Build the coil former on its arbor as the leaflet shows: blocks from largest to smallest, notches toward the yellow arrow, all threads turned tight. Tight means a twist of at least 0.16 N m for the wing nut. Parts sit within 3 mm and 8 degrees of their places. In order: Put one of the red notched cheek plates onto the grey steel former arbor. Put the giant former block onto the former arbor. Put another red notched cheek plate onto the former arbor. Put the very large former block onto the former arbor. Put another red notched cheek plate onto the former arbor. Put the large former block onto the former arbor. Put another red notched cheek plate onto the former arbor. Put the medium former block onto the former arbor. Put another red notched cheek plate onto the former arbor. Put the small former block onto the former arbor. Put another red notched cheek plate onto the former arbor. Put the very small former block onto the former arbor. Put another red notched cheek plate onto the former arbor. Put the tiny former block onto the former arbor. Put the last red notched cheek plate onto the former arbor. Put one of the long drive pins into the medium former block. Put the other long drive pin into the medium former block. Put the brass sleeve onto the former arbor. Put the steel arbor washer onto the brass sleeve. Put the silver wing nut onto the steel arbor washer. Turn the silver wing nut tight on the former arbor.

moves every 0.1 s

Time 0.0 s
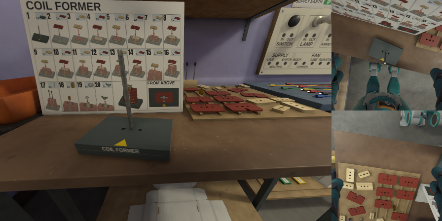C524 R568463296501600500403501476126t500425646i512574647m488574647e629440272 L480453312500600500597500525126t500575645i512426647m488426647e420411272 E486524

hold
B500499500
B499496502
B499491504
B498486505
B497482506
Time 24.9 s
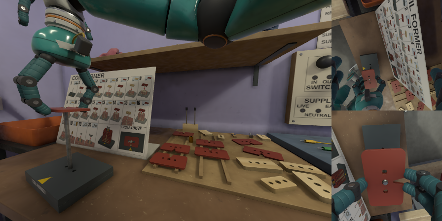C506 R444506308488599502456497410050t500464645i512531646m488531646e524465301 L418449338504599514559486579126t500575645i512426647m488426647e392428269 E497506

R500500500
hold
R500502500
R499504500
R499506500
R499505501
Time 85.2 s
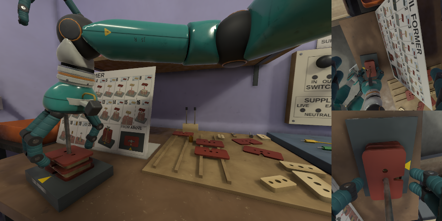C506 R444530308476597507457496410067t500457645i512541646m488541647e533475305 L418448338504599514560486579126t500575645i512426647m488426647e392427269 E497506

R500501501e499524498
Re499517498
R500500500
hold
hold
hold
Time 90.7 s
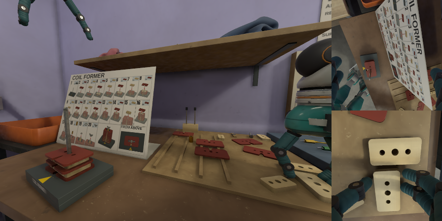C506 R575542302501600500594500466042t500470646i512531647m488527646e632464258 L418449338504599514559486579126t500575645i512426647m488426647e392428269 E497506

Rt500506500m500495500
Rt500506500i500495500m500499500
Rt500501499i500495500
Ri500495500
Ri500495500
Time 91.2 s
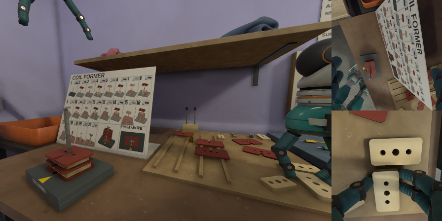C506 R575542302500600500594500466037t500471646i512525646m488525646e632464258 L418449338504599514559486579126t500575645i512426647m488426647e392428269 E497506

Rt500501500m500501500
Rt500501500i500495500
Ri500500501m500501500
Rt500509498i500494499m500493499
Rt500517495i500487497m500487497
Rt500523492i500482494m500483495
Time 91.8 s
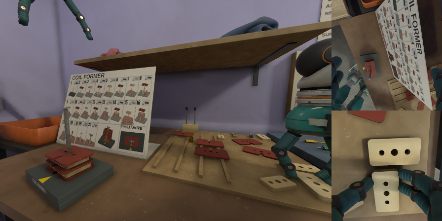C506 R575542302501600500594499466035t500472645i512524646m488524646e632464258 L418449338504599514559486579126t500575645i512426647m488426647e392428269 E497506

hold
Ri500481494m500482494
Rm500482495
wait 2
R499496500
R496488500499501501500
R484483501500506500500
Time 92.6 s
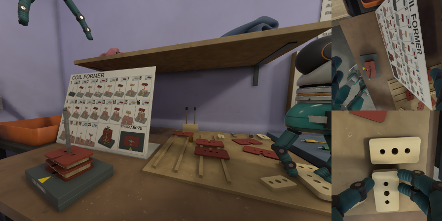C506 R574540302500600500594500465033t500473645i512523646m488523646e631464258 L418449338504599514559486579126t500575645i512426647m488426647e392427269 E497506

R469484500500512500500e492508522
R457491501500517500500e484517537
R450497502500520500500e477524544
R447500501499521500500e468526548
R445499501499521500500
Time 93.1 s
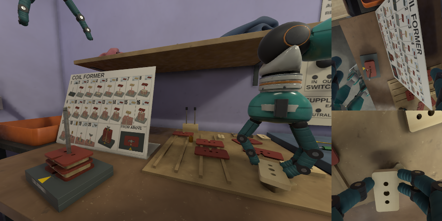C506 R551536303500600500578500438033t500473645i512523646m488523646e621473277 L418448338504599514559486579126t500575645i512426647m488426647e392427269 E497506

R446498502500521500500
R446495502500522500500
R447491501500522500500
R448489501500522500500
R449485501500522501500
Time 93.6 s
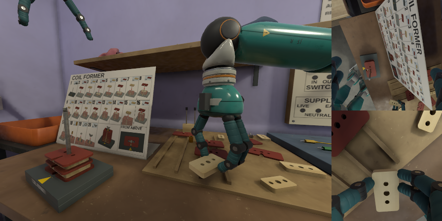C506 R522532304501600500548499412033t500473645i512523646m488523646e596481298 L418449338504599514559486579126t500575645i512426647m488426647e392428269 E497506

R450481501500522501500
R452477501500521500500e451487519
R453474501499521500500
R454471501499521500500e454473510
R455469501500521500500e456467506
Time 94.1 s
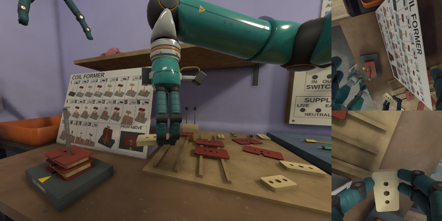C506 R498521304500600499513499401033t500473645i512523646m488523646e570473308 L418448338504599514559486579126t500575645i512426647m488426647e392427269 E497506

R456469501500521500500e457470502
R457470501500521500500e456476499
R456468502500521501500e455476496
R456471500500520500500e457473493
R456475500500519500500e459470488
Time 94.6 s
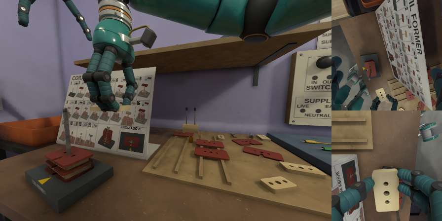C506 R474505305500600499474499404033t500473645i512523646m488523646e545458307 L418449338504599514559486579126t500575645i512426647m488426647e392428269 E497506

R456482501500517500500
R459490501500510501500
R463497501
R471501501
R480502501
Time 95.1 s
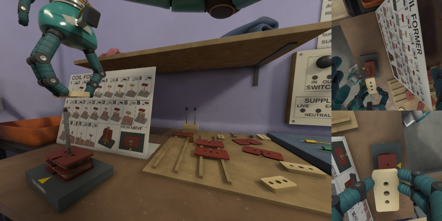C506 R451498306500600499455499411033t500473645i512523646m488523646e525452299 L418449338504599514559486579126t500575645i512426647m488426647e392428269 E497506

R490502501
R497501500
hold
hold
R500505500500501502500
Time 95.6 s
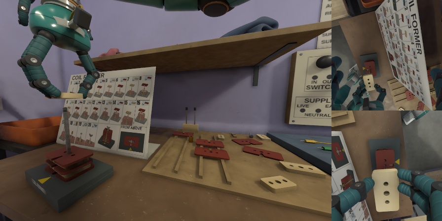C506 R448498306499600500455500411033t500473645i512523646m488523646e522452298 L418449338504599514560486579126t500575645i512426647m488426647e392428269 E497506

R500511499499501503500
R501513499
R501511500
R500510500
R500509500
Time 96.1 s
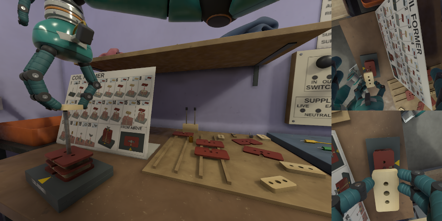C506 R448505306497600499455498411033t500473645i512523646m488523646e524456300 L418449338504599514559486579126t500575645i512426647m488426647e392428269 E497506

R500508500
R500507500
R500505500
hold
hold
hold
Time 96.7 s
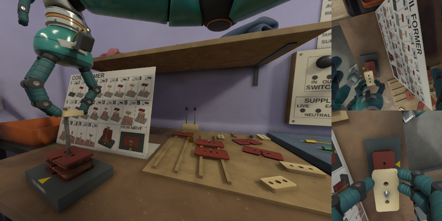C506 R448507306497600499455498411033t500473645i512523646m488523646e525458301 L418449338504599514559486579126t500575645i512426647m488426647e392428269 E497506

R500507500500500501500
R500514500t500521493m500482493
R500521500501500501500
R500524499501500502500
R500527499
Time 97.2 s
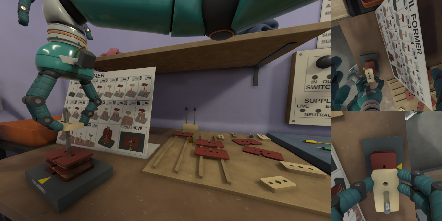C506 R448515305495600500455498411033t500473645i512523646m488523646e526462302 L418449338504599514559486579126t500575645i512426647m488426647e392428269 E497506

R500527500501501501500
R500525500
R500522500500500501500
R500516500
R500510500t500516495i500487496m500487496
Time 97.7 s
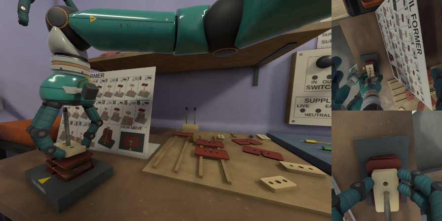C506 R449528306493600500455497411033t500473645i512523646m488523646e527469303 L418449338504599514559486579126t500575645i512426647m488426647e392428269 E497506

R500505500t500506499i500496499m500495499
Rt500499500i500501500m500501500
Rt500498500i500502500m500502500
Rt500497500i500503500m500503500
Rt500496500i500504500m500504500
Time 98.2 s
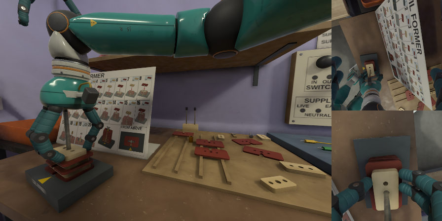C506 R449529306493600500455497411038t500470645i512525646m488526646e527470303 L418449338504599514559486579126t500575645i512426647m488426647e392428269 E497506

Rt500494500i500507500m500507500
Rt500494500
Rt500498500
Rt500501500
hold
hold
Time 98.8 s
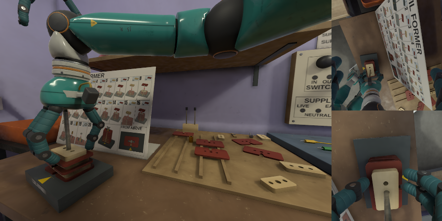C506 R449529306493600500455497411049t500466645i512532646m488532646e527470303 L418449338504599514559486579126t500575645i512426647m488426647e392428269 E497506

R503493498
R509485496
R524481490
R537482485501498500500t500496500i500505500m500505500
R537488490501488500500t500492500i500508500m500508500
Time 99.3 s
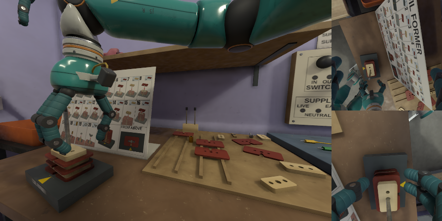C506 R460521301493600501458498409053t500464645i512534646m488535646e537465306 L418449338504599514559486579126t500575645i512426647m488426647e392428269 E497506

R529496497501477499500t500493500
R522501502501470499500
R519502505502467499500
R518504507502466499500
R518505508502466499500
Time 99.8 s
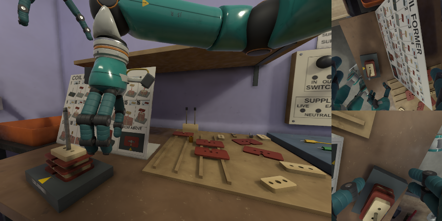C506 R472522303494600500514501401064t500459645i512540646m488540646e549466308 L418449338504599514559486579126t500575645i512426647m488426647e392428269 E497506

R518505508502466499500
R518505508502466500500
R518505508502466500500
R518505508502465500500
R517505508502466499500
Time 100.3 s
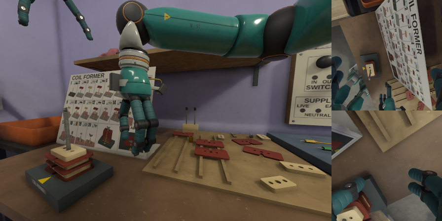C506 R481525307496600500571503430064t500459645i512540646m488540646e558469309 L418449338504599514559486579126t500575645i512426647m488426647e392428269 E497506

R517505508502466499500
R518505508501466499500
R519504509501465500500
R518504508501465500500e518499498
R517505508501466500500
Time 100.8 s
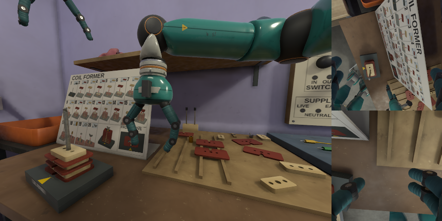C506 R491527311497600500599503486064t500459645i512540646m488540646e567471308 L418449338504599514560486579126t500575645i512426647m488426647e392428269 E497506

R517505508501466499500
R518506508501465499500
R518505508501465500500
R518505508501466500500
R518504508501466500500
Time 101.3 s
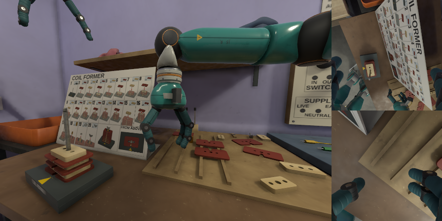C506 R501530316499600500587501549064t500459645i512540646m488540646e575473307 L418449338504599514559486579126t500575645i512426647m488426647e392428269 E497506

R518504508501466500500
R518503508501465500500
R520503509501466500500
R532503515500472499500e527496491
R545503520500479499500
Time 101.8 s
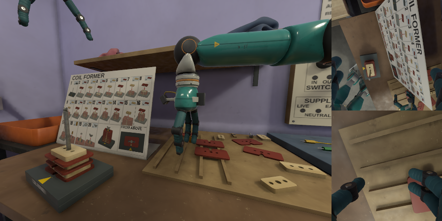C506 R515532322500600500546500589064t500459645i512540646m488540646e586473304 L418449338504599514559486579126t500575645i512426647m488426647e392428269 E497506

R550503522500483500500
R546505521500486500500
R534506516501492500500
R522506510
R511504504
